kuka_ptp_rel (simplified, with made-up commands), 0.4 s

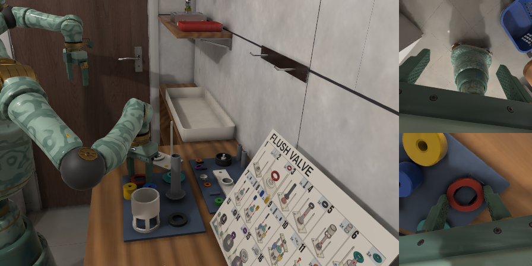R joints 0 68 0 127 108 -119 61, 336 -391 28, 0 0 -100, -24 97 0, 57. L joints 122 38 -106 108 -104 100 -145, 456 161 201, 0 0 -100, 0 -100 0, 110. Torso joints 317. Base. Camera -232 -1150 594, 68 61 -40, 68 -73 3

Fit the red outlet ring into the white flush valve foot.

R: PTP_REL {A1 7.96, A2 4.72, A3 -4.49, A4 0.83, A5 6.58, A6 -0.98, A7 2.50}
R: GRIP(53.7)
L: PTP_REL {A1 -0.03, A2 -0.01, A3 -0.02, A4 -0.06, A5 0.00, A6 -0.01, A7 -0.05}
